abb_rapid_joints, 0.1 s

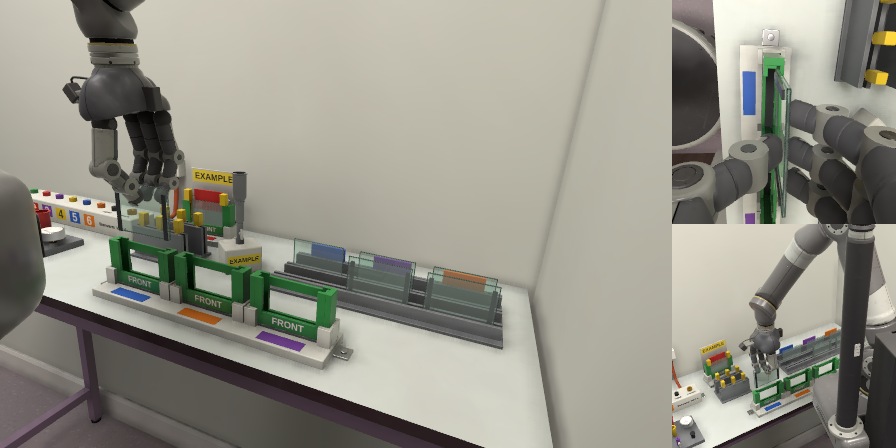R joints -43 14 -1 130 -15 35 22, 382 272 181, 11 3 -99, 95 28 11, 0, tips 0 -11 175, 30 9 178, 0 9 177, -30 10 178. Torso joints 820. Camera 98 -325 328, 76 58 -30, 62 -78 7
MoveAbsJ [-43.2,14.0,-1.0,130.3,-14.8,35.0,21.8], vmax, fine, tool0;
g_MoveTo 0.0;
Set_thumb [0.0,-11.3,175.3];
Set_index [30.3,8.7,177.5];
Set_middle [0.0,9.4,177.4];
Set_ring [-30.3,9.9,177.7];
Set_torso [819.9];

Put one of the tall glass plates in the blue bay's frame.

MoveAbsJ [-43.2,14.4,-1.1,130.9,-14.3,33.0,22.8], vmax, fine, tool0;
Set_thumb [0.0,8.1,165.4];
Set_index [30.3,-1.2,173.5];
Set_middle [0.0,0.1,173.2];
Set_ring [-30.3,0.7,174.2];
